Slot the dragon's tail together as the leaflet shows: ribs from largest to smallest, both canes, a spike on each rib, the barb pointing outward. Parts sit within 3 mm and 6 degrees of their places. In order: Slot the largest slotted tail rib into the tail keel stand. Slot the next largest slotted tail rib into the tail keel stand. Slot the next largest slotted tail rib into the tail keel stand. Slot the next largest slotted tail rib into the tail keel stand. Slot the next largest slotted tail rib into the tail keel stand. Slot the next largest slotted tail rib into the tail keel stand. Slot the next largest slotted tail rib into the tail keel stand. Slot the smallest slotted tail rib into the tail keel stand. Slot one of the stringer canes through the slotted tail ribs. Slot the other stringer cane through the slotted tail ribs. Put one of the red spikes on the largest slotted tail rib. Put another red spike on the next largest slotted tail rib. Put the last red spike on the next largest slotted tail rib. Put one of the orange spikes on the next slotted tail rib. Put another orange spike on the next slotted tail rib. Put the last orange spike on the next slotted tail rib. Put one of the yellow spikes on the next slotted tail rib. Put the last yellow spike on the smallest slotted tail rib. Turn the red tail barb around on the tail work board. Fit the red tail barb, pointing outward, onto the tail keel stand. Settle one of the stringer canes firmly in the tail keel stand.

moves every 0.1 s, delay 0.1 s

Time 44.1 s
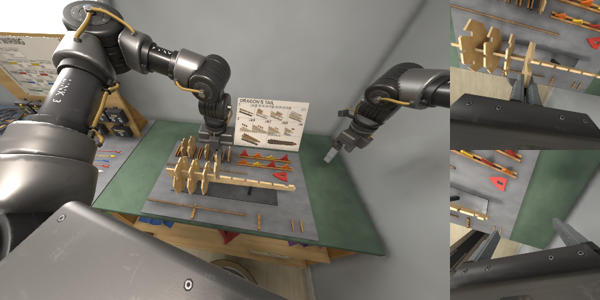C548 R615612346500600500591500542110e618523286 L496608343500600500599500485006e439517346

L500506501
L500512501
L500518500
L500520500
L500519500
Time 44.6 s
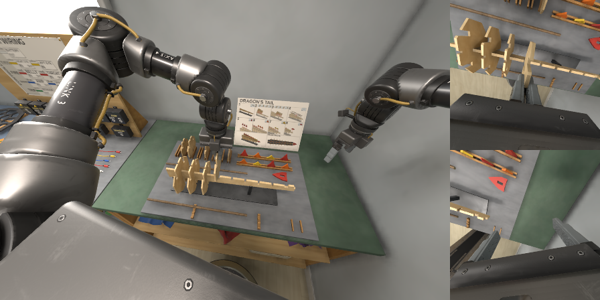C548 R615612346500600500591500542110e618523286 L496612343500600500599500485006e440520347

L500516500
L500518500
L500524500e504514504
L500530500
L500532500
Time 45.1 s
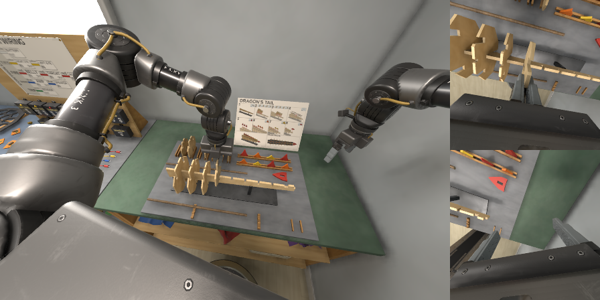C548 R615612346500600500591500542110e618523286 L496622343500600500599500484006e442527350

L499528499
L500520500
L500514500
L500513499
L500513499
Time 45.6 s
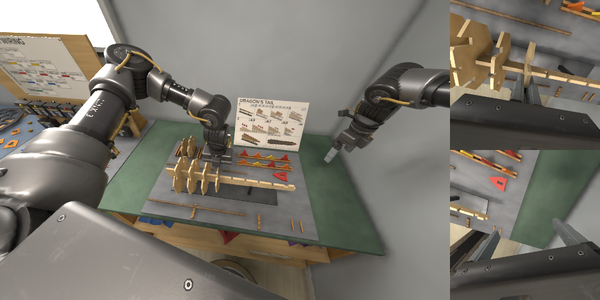C548 R615612346500600500591500542110e618523286 L496635343500600500599500484006e444536351

L500515500
L500514500
L500512500
hold
L500502500
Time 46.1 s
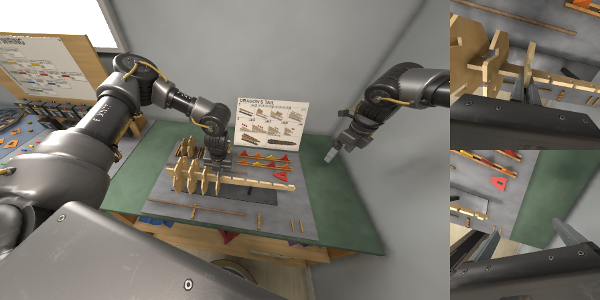C548 R615612346500600500591500542110e618523286 L496641343500600500599500485006e445541352

hold
hold
hold
L500502500500500500520
hold
hold
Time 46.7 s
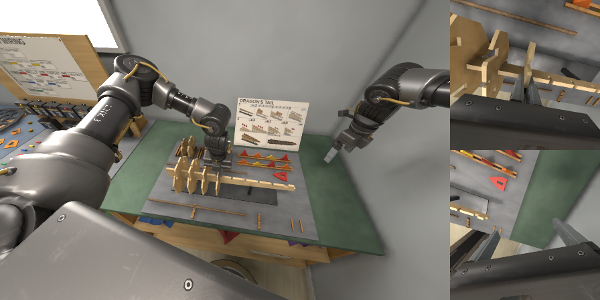C548 R615612346500600500591500542110e618523286 L496641344500600500599500485006e445541352

L500502500
hold
hold
L499496499
L500490499
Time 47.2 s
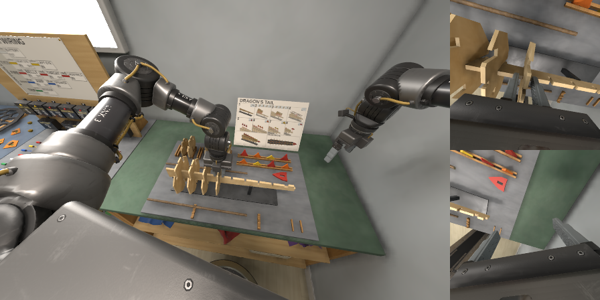C548 R615612346500600500591500542110e618523286 L496642343500600500599500484026e445542352

L500477500
L500463500e495470496
L495458508e486466495
L484465522e478473494
L475481536e472486495
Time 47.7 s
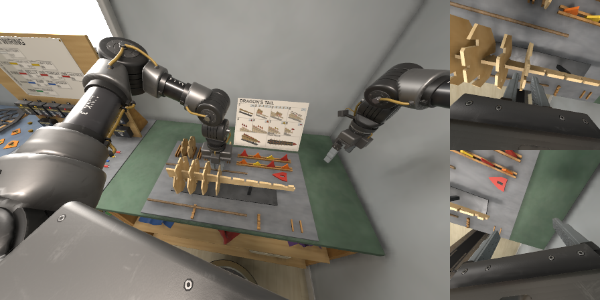C548 R615612346500600500591500542110e618523286 L495628345500600500599500484026e442532351

L469497545
L466507549
L466510550
L467511549
L466511549
